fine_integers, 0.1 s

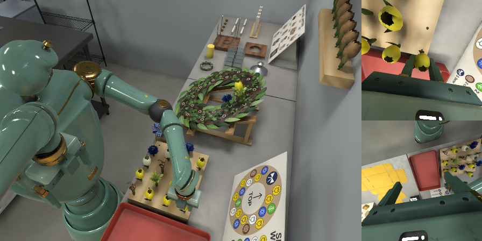R 307 -164 432, 0 0 -100, 0 100 0, 110. L 537 11 73, -1 0 -100, 100 1 -1, 35. Base. Camera 662 -338 971, -24 62 -75, 94 35 -1
30708,-16442,43204,-3,-31407,9,11000,53682,1113,7301,-22005,-22268,137,3464,0,0,0

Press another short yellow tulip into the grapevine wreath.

30738,-16468,43198,-4,-31411,8,11000,53914,1017,9453,-22069,-22333,17,2920,6,-1,-1
